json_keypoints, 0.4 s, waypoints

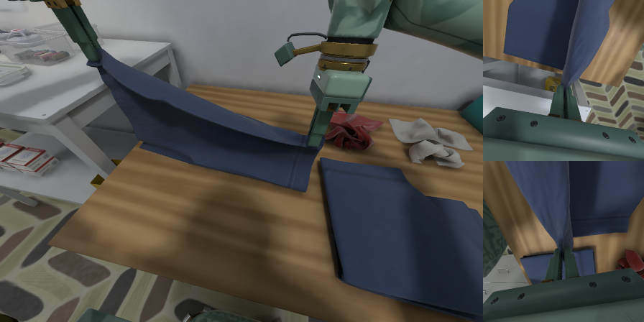R 524 -74 913, -19 -1 -98, 98 1 -19, 7. L 548 361 1026, 2 1 -100, -100 -1 -2, 4. Base. Head 12 50. Camera 262 16 1125, 63 13 -77, 21 -98 0
{"right": {"points": [547.2, -72.5, 1030.6, 511.2, -73.7, 915.4, 537.3, -73.3, 910.3]}, "left": {"points": [546.5, 359.5, 1146.1, 536.6, 360.4, 1025.9, 560.3, 360.6, 1026.3]}, "base": [0.0, 0.0, 0.000], "head": [0.209, 0.871]}

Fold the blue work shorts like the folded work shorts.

{"right": {"points": [531.1, -72.8, 1035.7, 497.3, -73.6, 919.7, 524.5, -73.2, 915.1]}, "left": {"points": [520.0, 360.6, 1153.2, 511.1, 361.5, 1033.2, 531.1, 361.7, 1033.4]}, "head": [0.206, 0.871]}
